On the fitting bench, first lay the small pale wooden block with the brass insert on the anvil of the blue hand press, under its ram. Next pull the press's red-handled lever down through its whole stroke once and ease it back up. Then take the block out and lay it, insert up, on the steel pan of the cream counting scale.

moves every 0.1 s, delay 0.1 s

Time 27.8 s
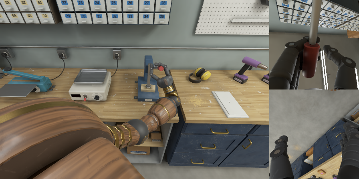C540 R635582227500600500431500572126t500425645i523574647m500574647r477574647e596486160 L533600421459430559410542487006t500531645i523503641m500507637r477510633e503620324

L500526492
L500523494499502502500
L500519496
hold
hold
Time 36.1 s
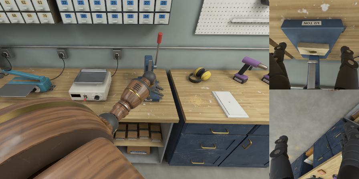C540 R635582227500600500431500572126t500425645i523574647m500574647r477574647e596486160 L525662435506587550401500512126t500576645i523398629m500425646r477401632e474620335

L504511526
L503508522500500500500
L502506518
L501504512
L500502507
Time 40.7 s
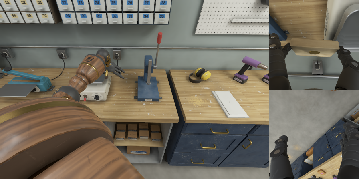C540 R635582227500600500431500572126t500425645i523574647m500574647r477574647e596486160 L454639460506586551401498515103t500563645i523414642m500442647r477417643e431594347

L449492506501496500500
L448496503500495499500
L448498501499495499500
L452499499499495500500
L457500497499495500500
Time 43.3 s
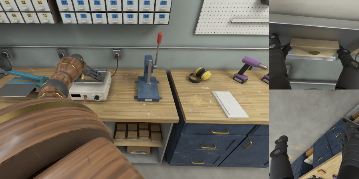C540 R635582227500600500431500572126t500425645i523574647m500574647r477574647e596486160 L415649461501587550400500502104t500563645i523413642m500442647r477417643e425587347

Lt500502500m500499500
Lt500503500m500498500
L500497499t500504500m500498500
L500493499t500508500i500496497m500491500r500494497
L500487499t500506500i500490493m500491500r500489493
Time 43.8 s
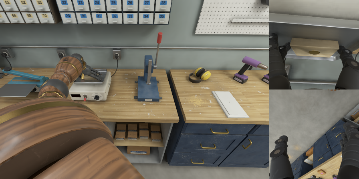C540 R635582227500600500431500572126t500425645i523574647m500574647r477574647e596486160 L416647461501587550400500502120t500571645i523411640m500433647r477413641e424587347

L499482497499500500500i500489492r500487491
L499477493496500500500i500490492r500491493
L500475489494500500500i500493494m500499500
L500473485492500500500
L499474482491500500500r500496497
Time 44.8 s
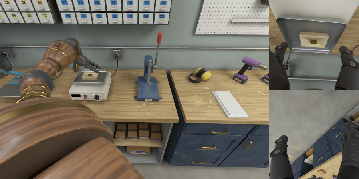C540 R635582227500600500431500572126t500425645i523574647m500574647r477574647e596486160 L415629451500594535400500501126t500572645i523398629m500429647r477400632e414575345

L500500500499500499500r500496497
hold
Lr500497497
hold
hold
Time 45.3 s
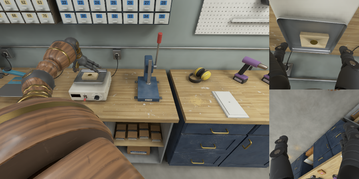C540 R635582227500600500431500572126t500425645i523574647m500574647r477574647e596486160 L415629451501594534400500502126t500572645i523397629m500429647r477398629e415576345

hold
hold
hold
hold
hold
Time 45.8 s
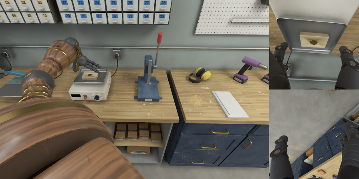C540 R635582227500600500431500572126t500425645i523574647m500574647r477574647e596486160 L415629451501594534400500501126t500572645i523397629m500429647r477397629e415576345

hold
hold
hold
hold
hold
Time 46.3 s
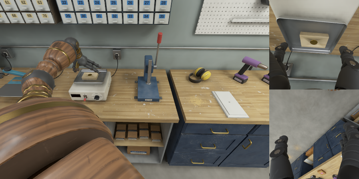C540 R635582227500600500431500572126t500425645i523574647m500574647r477574647e596486160 L415629451501594534400500501126t500572645i523397629m500429647r477397629e415576345

done
